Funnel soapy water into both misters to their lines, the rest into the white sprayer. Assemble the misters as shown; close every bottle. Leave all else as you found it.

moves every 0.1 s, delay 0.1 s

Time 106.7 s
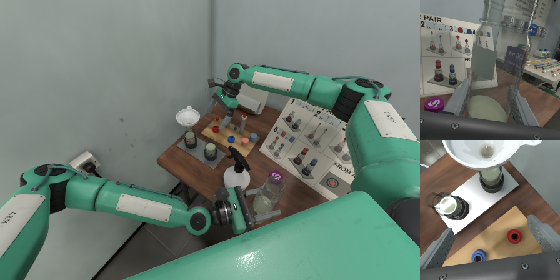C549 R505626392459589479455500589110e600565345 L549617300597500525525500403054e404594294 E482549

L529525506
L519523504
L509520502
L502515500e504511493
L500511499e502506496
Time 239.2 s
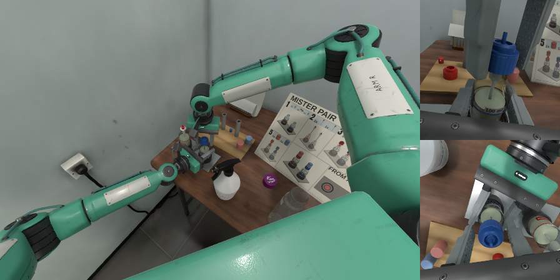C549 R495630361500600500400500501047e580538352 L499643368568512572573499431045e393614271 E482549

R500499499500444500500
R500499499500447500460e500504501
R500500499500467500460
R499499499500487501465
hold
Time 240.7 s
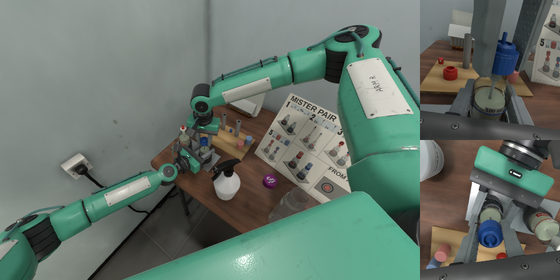C549 R495630361500600500405500530033e580538352 L499643368568512572572500431045e393616270 E482549

R501499499500561500500
R501499499500561499500e498496500
R501499499500561499500
R501499498500561499500e494498501
R501499498500561499500
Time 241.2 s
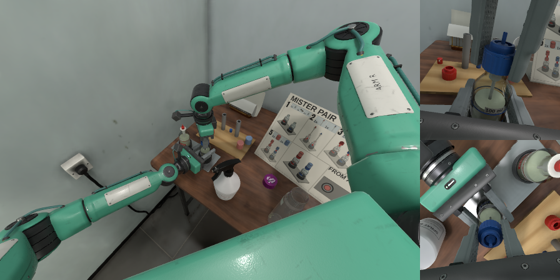C549 R495630362499600500483500599033e579536352 L500643368569512572572500431045e393615271 E482549

R501499497499561499500e497496500
R501499497499561500500
R501499497499561500500e497495500
R501499497499560499500
R500499496499561500500
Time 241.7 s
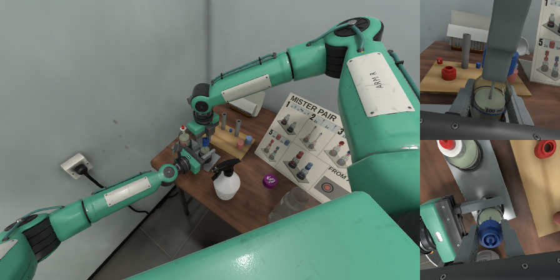C549 R495630362499600501580500560033e578535352 L500643368569512572572500431045e393615270 E482549

R500499496499560500500e497497500
R500499496499561500500e496495500
R499499496499561500500e496495500
R499499496499560500500e497496500
R499499496499560501500e496497500
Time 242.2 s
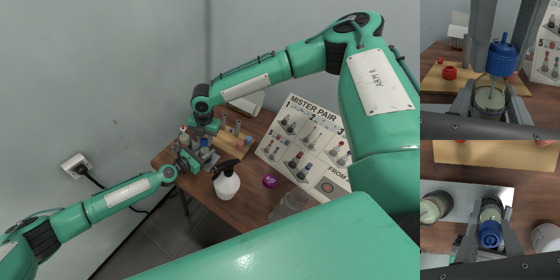C549 R495630362500600501590500456033e577532352 L499643368568511572573500431045e393616269 E482549

R498499496499560501500e496497500
R498499496499557501514e497497500
R498499497499537501500
hold
R500500499500502500500
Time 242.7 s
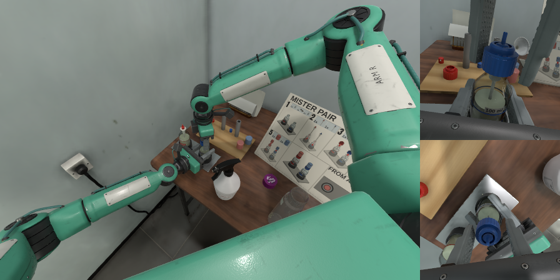C549 R495630362500600500525500403047e576530351 L499643368568512572573499431045e393615271 E482549

R500499499500497500500
R500499499500478500500
R500499499500457500500e501506501
R500499498500445500500
R500499499500444500500e500505501
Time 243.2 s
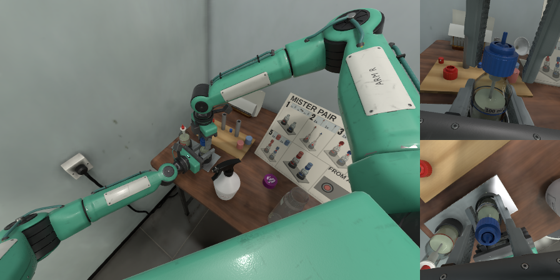C549 R495630361500600500561500421047e576531352 L499643368568512572573499431045e393615271 E482549

R500500499500444500500
R499499499500443500500
R500499499500444500500e500506501
R501499499500444500500
R500499499500444500500e499504501
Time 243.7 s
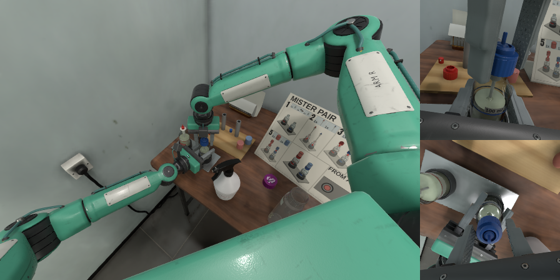C549 R495630361500600500599500510047e577534352 L499643368568512572573499431045e393615270 E482549

R500500499500444500500
R500499499500444500500e498504501
R500499499500444500500
R500499499500443500500e500502500
R500500499500443500500
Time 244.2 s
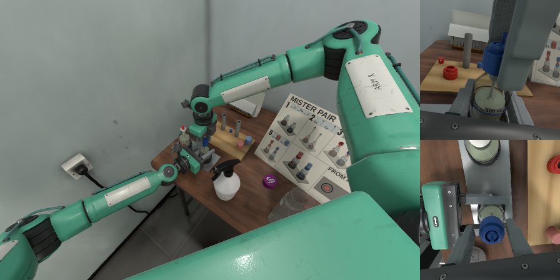C549 R495631361500600500544500590047e578536352 L499643368568512572573499431045e393615270 E482549

R500499499500444500500
R500499499500444500500e499504501
R500499499500443500500
R500499499500443500500e500500500
R500499499500444500500
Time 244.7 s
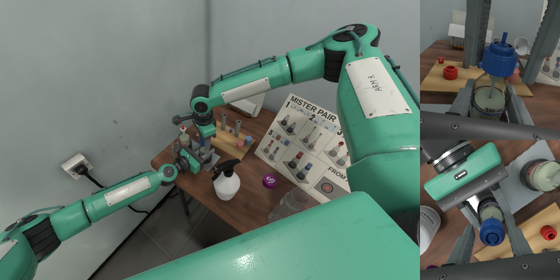C549 R495631361500600500446501584047e579537352 L499643368568512572573499431045e393615270 E482549

R500499499500444500500
R500499499500444500500e499504501
R500499499500444500500
R499499499500443501500e500500500
R500500499500443501500
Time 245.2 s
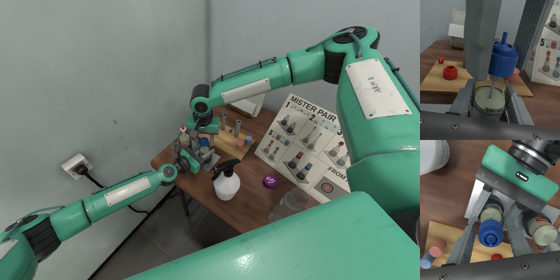C549 R495631361500600500400500499047e579538352 L499643368568512572573499431045e393615270 E482549

R500499499500443500500
R500499499500444500500e498504501
R500499499500444500500
R500499499500447500460e500500500
R500500499500466500460
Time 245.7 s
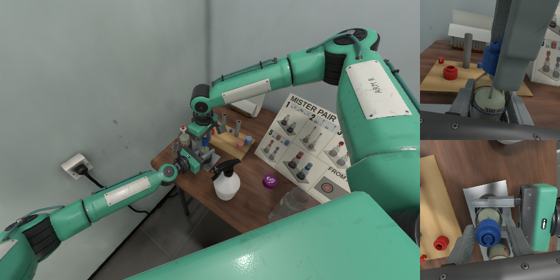C549 R495630361500600500448500415043e580539352 L499643368568512572573499431045e393615270 E482549

R499500498500486501467
R499500498
hold
hold
hold
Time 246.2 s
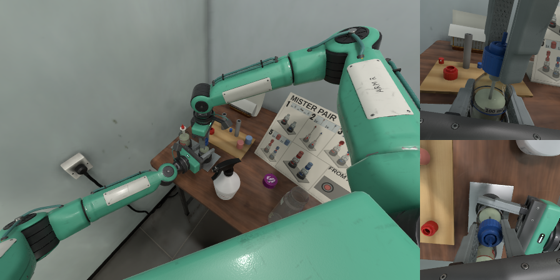C549 R495630362500600500467500406033e580539352 L499642368568512572573500431045e392614271 E482549

hold
hold
R499500498500525500500
R499500498500549500500e497500501
R499500498500561500500
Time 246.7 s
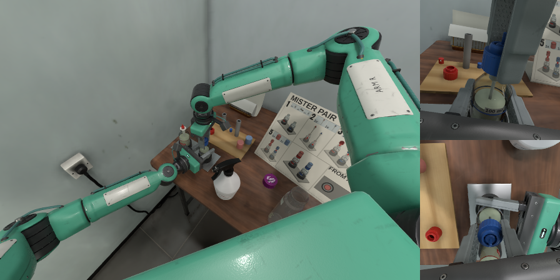C549 R495630362500600500447500415033e580539352 L499642368568512572573500431045e392615270 E482549

R500500498500562500500e496499501
R500500498500561500500
R500500499500560500500e498497500
R500500499500561500500
R500500499500561499500e495499501
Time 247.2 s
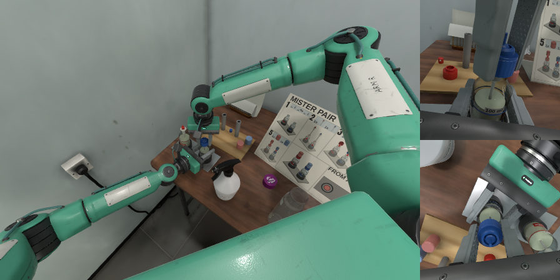C549 R495630362499600500400499509033e580538352 L499643368568512572573500431045e393615270 E482549

R501500499500560499500
R501500498499560499500e495499501
R501500498499561500500
R501500498499560499500e497496500
R501500498499561499500
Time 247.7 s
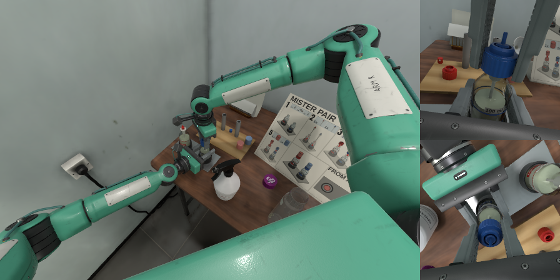C549 R495631362499600501462499593033e579538352 L500643368568513572572500431045e393615270 E482549

R501500497499561499500e496499501
R501500497499561500500
R501500497499561500500e498497500
R501500497499561500500
R500500497498561500500e498497500
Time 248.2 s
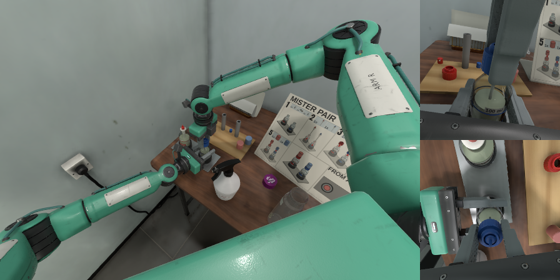C549 R495631362500600501565499576033e578535352 L500643368568512572572500431045e393615270 E482549

R500500497499561500500
R500500496499560501500e498497500
R500499496499560501500e498498500
R499499497499561501500e497498500
R499499497499561500500
